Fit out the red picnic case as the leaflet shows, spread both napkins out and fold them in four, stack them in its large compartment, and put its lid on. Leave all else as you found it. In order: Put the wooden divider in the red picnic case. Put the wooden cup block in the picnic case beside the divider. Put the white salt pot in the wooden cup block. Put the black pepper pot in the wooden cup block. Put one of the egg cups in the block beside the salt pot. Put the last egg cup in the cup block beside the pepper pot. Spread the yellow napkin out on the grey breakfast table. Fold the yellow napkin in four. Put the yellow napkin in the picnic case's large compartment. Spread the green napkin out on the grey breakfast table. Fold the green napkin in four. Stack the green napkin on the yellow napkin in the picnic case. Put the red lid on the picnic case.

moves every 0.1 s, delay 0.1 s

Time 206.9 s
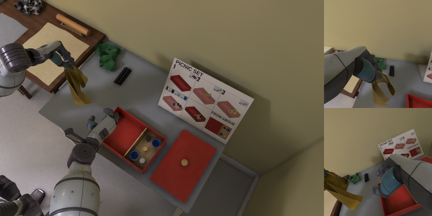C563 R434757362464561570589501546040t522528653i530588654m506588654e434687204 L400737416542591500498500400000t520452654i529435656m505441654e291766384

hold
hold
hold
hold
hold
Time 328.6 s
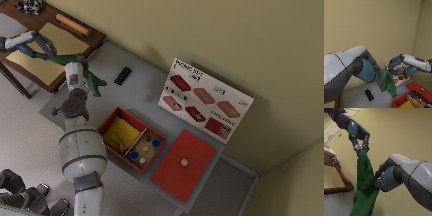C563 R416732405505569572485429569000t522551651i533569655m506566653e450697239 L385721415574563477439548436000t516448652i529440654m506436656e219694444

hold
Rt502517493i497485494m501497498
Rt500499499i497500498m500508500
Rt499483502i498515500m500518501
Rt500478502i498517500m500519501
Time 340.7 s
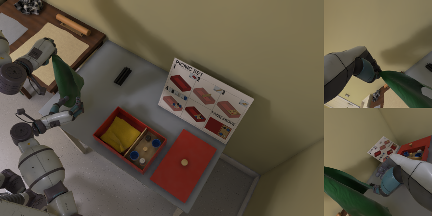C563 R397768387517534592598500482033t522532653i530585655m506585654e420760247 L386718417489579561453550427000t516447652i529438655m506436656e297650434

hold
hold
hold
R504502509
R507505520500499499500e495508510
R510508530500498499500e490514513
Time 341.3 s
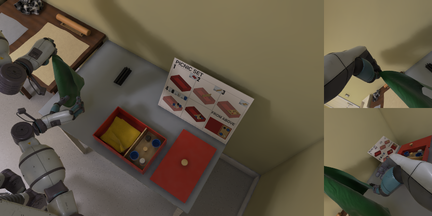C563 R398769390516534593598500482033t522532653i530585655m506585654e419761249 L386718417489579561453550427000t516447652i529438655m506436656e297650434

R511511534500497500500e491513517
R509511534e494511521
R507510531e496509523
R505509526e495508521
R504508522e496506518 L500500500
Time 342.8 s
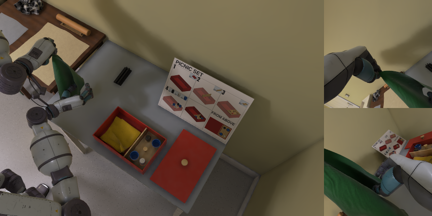C563 R402775409514534593599500485033t522532653i530585655m506585654e415767262 L386718417489579561453550427000t516447652i529438655m506436656e297650434

hold
hold
hold
hold
hold
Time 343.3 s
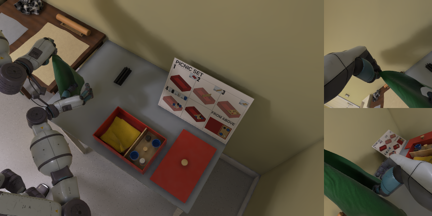C563 R402775409514534593599500485033t522532653i530585655m506585654e415767262 L386718417489579561453550427000t516447652i529438655m506436656e297650434

hold
hold
R500499500t500502500i500497500m500497500 Le501494497
R500498499t500504500i500495500m500495500 Le502488496
R500497499 Le503485494
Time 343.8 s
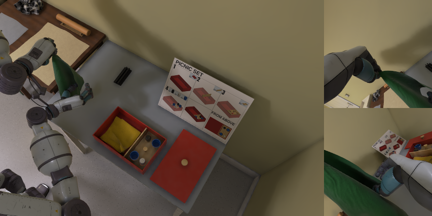C563 R402775409514534593599500485029t522533653i530582655m506582654e415767262 L387717417489579561453550427000t516447652i529438655m506436656e297648433

R500498498t500504500i500495500m500495500 Le503488495
Rt500504500i500495500m500495500
Ri500495500m500495500
Rt499504500i500495500m500495500
Rt499504500i500495500m500495500
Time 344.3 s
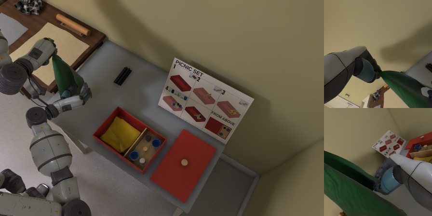C563 R402774409514534593599500485016t522539653i530575655m506575654e416767261 L386718417489579561453550427000t516447652i529438655m506436656e298645432

Rt500504500i500495500m500495500
Rt500504500i500495500m500495500
Rt500504500i500495500m500495500
Rt500504500i500494500m500495500
Rt500504500m500495500
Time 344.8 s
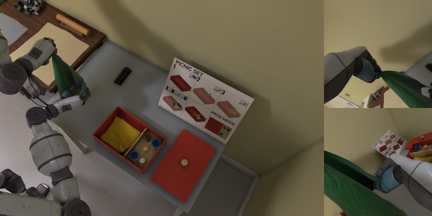C563 R402774409514534593599500485002t521545653i530568655m506567655e416767261 L386718417489579561453550427000t516447652i529438655m506436656e298645432

Rt500504500i500495500m500496500
R500499500t500505500i500494499m500495500
R500499499t500505500i500495499m500496500 L499499500
R500497495497497500500t500506500 L495500498498500500500
R501496490494494499500t501508498i499492498m500498499 L490501497495500500500
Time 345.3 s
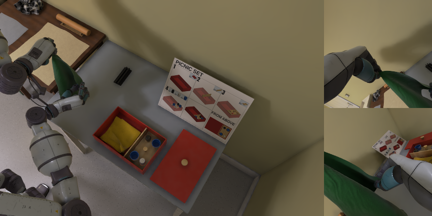C563 R402774408513535593599500486000t521547654i530565656m506562655e416766261 L386718417489579560453549427000t516447652i529438655m506436656e297645432

R502493484490490498500t502520493i499485495m500493497 L484503495492500500500e484492505
R502492480487488498500t503530487i498478490m501490494 L481503494490500500500e481482503
R502490477486487499500t504532486i498476490m501489494 L478503492489500500500e479476501
R501490477486486499500 L478504491488500501500e477480502
R501490478486486498500 L478505492488500501500e475490506
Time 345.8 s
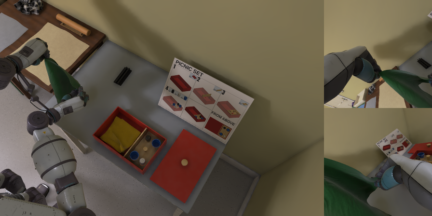C563 R402771398497553585600496506000t521550654i530563655m505559654e429750250 L377720413489588547452537420000t516447652i529438654m506436657e288638434

R501489479486486498500 L479505493488500501500e473500510
R500490479485486499500 L479507494487500500500e473509512
R500488480486486499500 L480506493488500500500e473508512
R500487480486486498500 L480507492488500500500
R499487480486486498500 L480508491488500501500
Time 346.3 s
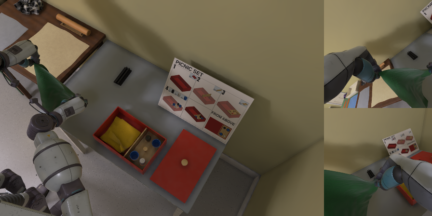C563 R402766387481572567595497530000t520550653i530563655m505559654e440728241 L366723408489595528452520415000t516447652i529438654m506436657e275640439

R499486480485486499500 L481508491488500501500
R498487481485486499500 L482509491488500501500
R498486481486487499500 L482510492488500501500
R497486482486487498500 L482511491488501501500e474511507
R496485482486486498500 L482510491488501500500
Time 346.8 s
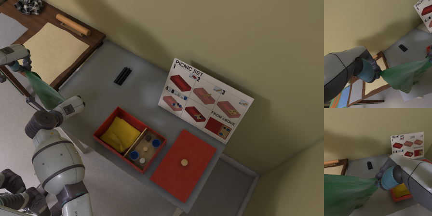C563 R400760376471586542586504551000t520550653i530563655m505559653e445711236 L357729403488599509451502413000t516447652i529439654m506436657e262647444

R495485482486486499500 L483510490488500500500
R495486482485486499500 L483512489488500501500e476524508
R495486484485486499500 L485512489488500501500e477525508
R494485485485486498500t505530487m502492496 L486512490488500500500
R493486485486487499500 L486513490488500500500
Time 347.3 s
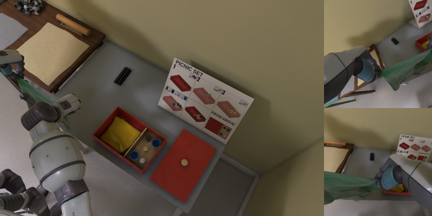C563 R397753366467593513572517568000t520550653i530563655m505559653e448703237 L349734396488599489451484414000t516447652i529439654m506436657e250656447

R492485485486486499500 L485513488488501501500
R491485485485486499500 L486513488488501501500
R491484485485486498500 L487513488488500500500
R491485486486487498500 L488513489489500500500
R493488489488489498500 L489511491491500500500
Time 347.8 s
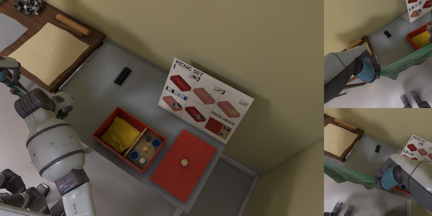C563 R393745357470594483555532577000t521550653i530563655m507559654e450701244 L342741390488595470450468419000t516447652i529439654m506436657e239665448

R495492492491492499500 L492508493493500500500
R498496496 L496504496496500500500
R500499498498498500500
hold
R500500500
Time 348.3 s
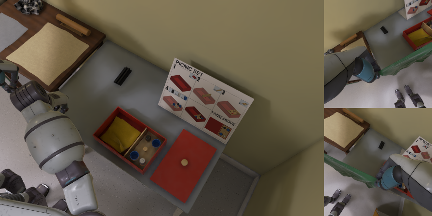C563 R392743354473592473550537578000t521550653i530563655m507559654e451702249 L340743387488592464450463422000t516447652i529439654m506436657e236668448

L500500500
hold
hold
hold
hold
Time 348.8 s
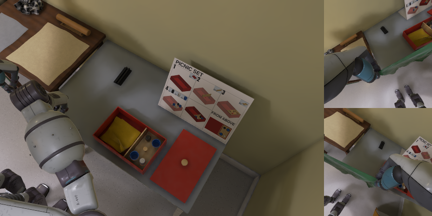C563 R392743355473592473550537578000t521550653i530563655m507559654e451702249 L340743387488592464450463422000t516447652i529439654m506436657e236668448

hold
hold
hold
hold
hold
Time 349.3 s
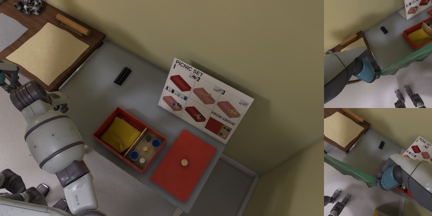C563 R392743355473592473550537578000t521550653i530563655m507559654e451702249 L340743387488592464450463422000t516447652i529439654m506436657e236668448

hold
hold
hold
hold
hold
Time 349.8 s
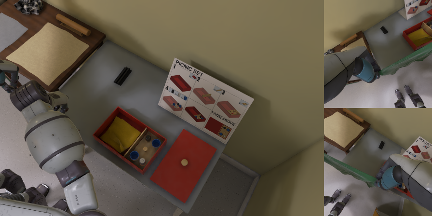C563 R392743354473592473550537578000t521550653i530563655m507559654e451702249 L340743387488592464450463422000t516447652i529439654m506436657e236668448

hold
R501502500 L500502500
R500513500e500500498 L500512500499500501500e502504501
R500526500499500501500 L500525500e503512501
R499542499 L500540500499500501500e504522502
R500551500499500501500 L501549501499501500500e504529501
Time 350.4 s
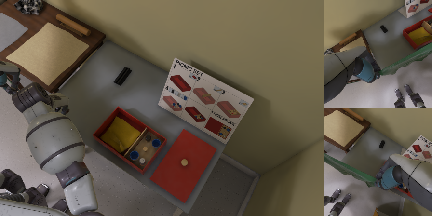C563 R392749354472592473550538578000t521550653i530563655m507559654e450704248 L340749387487592463450462422000t516447652i529439654m506436657e237672448

R502558502498500501500 L502556504498500501500e505533501
R505557507 L505555508498500501500e505532500
R509555513499500501500 L509553515e506530499
R512553519 L513552520499500500500e506528499
R517550525499500500500 L517550525499500500500e508525499
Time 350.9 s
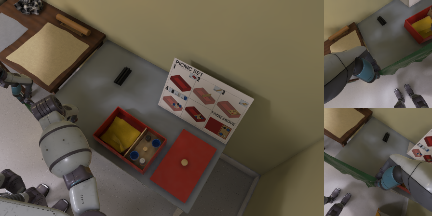C563 R394777358470590470549542577000t521550653i530563655m507559654e448714250 L343776392485591461451459423000t516447652i529439654m506436657e241687448

R519546530499500500500 L519547529498500500500e510522498
R522543533 L521544534
R523541536499500501500 L523541537499499501500
R525537538499500501500 L525536539499499501500
R527532541498500501500 L528532542498500501500e521512497
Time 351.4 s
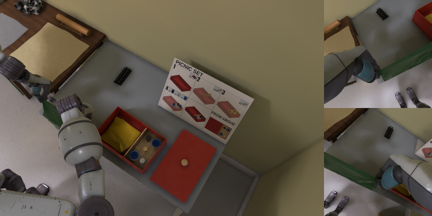C563 R404799373468589467548545575000t521550653i530563655m507559654e445727263 L353798407483589458452455425000t516447652i529439654m506436657e248698447

R530527544497500501500 L530527545497500501500e524509497
R531522547497500502500 L531523547497500502500e526509496
R530520547497500502500 L531521547497500502500e527512495
R529519545497500501500 L530519545497500501500e529513494
R524515538498500501500 L525514538498499501500e525511495
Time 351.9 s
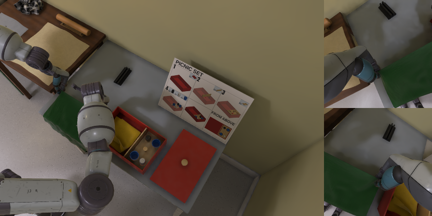C563 R418812395465585462546551572000t521550653i530563655m507559654e441734285 L367811429479586453453449428000t516447652i529439654m506436657e261703445

R518511528 L518511528498499501500e519509495
R510505514500500500500 L510505515
R504500505 L504500506
hold
hold
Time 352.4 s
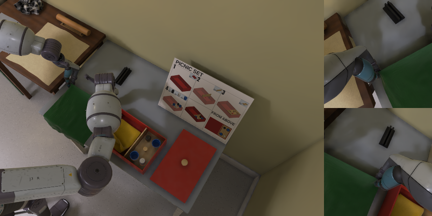C563 R424815405464584460545553571000t521550653i530563655m507559654e439735294 L373814438479584450454446429000t516447652i529439654m506436657e267706444

hold
hold
hold
R501500501 L501500501
hold
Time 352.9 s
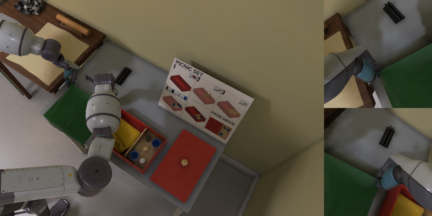C563 R424816405464584460545553572000t521550653i530563655m507559654e439735293 L373814439479584450454447429000t516447652i529439654m506436657e267706444

hold
hold
hold
hold
hold
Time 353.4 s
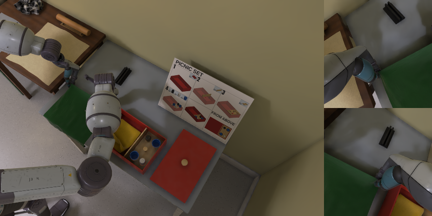C563 R424816405464584460545553572000t521550653i530563655m507559654e439735294 L373814439479584451454447429000t516447652i529439654m506436657e267706444

hold
hold
hold
hold
R502497502503500498500 L501497501503500498500
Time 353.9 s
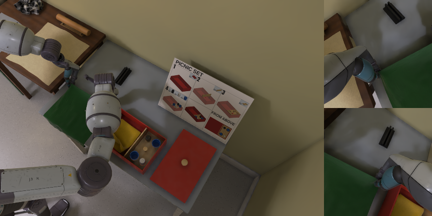C563 R424816405464584460545553572000t521550653i530563655m507559654e439735294 L373814439479584451454447429000t516447652i529439654m506436657e267706444

R502493502507500495500 L501493501507500496500
R498486496511500492500 L497486495511500493500
R492481487514500491500 L492481487514500491500
R489479482515500490500 L489479481515500490500e474485506
R488479480516500490500 L488479480515501490500e475489505
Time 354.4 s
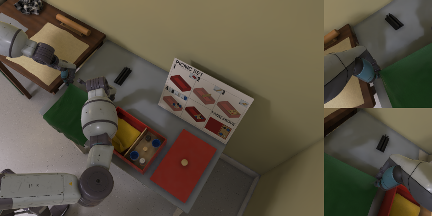C563 R423809402476594477551532580000t521550653i530563655m507559654e442733280 L372808436490594468449467420000t516447652i529439654m506436657e259700446

R485480478515500491500 L486479478515501490500e475494504
R483481474515500491500 L483481474515500490500e475500502
R480480470515500490500 L480480469515500490500e476504500
R478480466516500490500 L478481466515500490500e479509499
R476487463516500490500 L476488463515500490500e483516497
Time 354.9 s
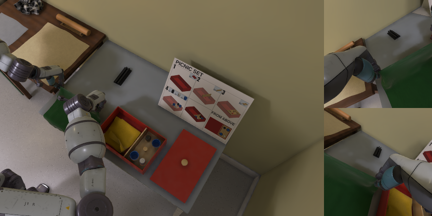C563 R415799390493600504554501584000t521549654i530562655m507559654e443729257 L364798424507600494446499416000t516448652i529439654m506436656e247700447

R476496463515500490500 L477496464515500490500e489523496
R478504467515500490500 L479503468516500490500e494528493
R480513470515500490500 L480513470515500490500e499534491
R481520471516500490500 L481520471515500491500e503539489
R482524472515500491500 L482523472515500491500e506541487
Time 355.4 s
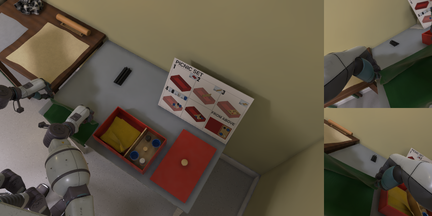C563 R405801375510595530552469580000t521549654i530562655m507559654e438730236 L354799409524595520449530420000t516448652i529440654m506436656e243714443

R485522477512499492500 L485522477513500492500e507536487
R490516484509500494500 L490516483510500494500
R495510491505500497500 L495510492
R498506497502500499500
L500502501
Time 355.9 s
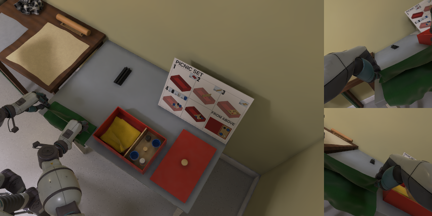C563 R401807368517589543548455575000t521549654i530562655m507558654e433734229 L350805402532589533452545425000t516448652i529440654m506437656e245725439

R500501500
hold
hold
hold
R500500500 L499501500
R500500499
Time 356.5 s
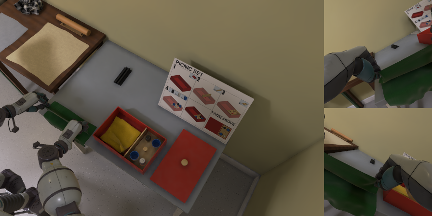C563 R401807368517589543548455575000t521549654i530562655m507558654e433734229 L350806402532589533452545425000t516448652i529440654m506437656e245725439

hold
hold
hold
R495507492503500498500 L495506491503500498500e495517492
R490514483505500496500 L490514482506500496500e488535483
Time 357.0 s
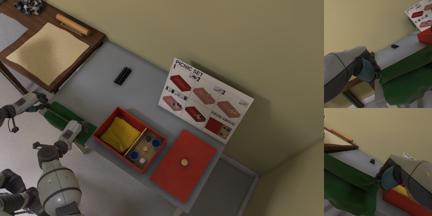C563 R401807368517589543548454575000t521549654i530562655m507558654e433734228 L350806402532589533452545425000t516448652i529440654m506437656e245727438

R484522474507500495500 L484521473507500495500e481550474
R483521472508500495500 L483520471508500494500e476552469
R483521473508500495500 L484520473508500494500e476547468
R487517479507500496500 L487517478507500495500e480538472
R493511488 L493511487504500497500e488522483
